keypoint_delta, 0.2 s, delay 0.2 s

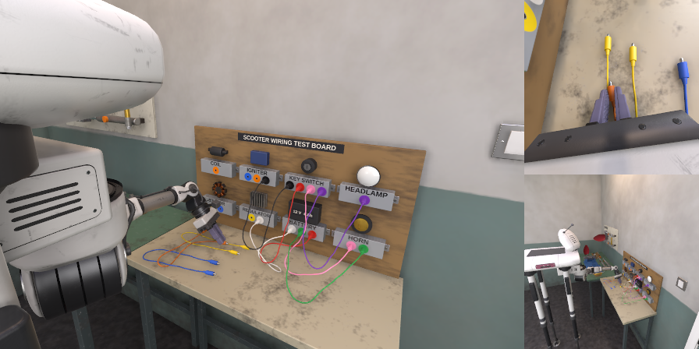R -141 545 896, 56 82 -12, -21 0 -98, 12. Base. Camera 563, 1 30 95, 100 -3 0

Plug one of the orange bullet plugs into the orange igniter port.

R495486492498501489503501512
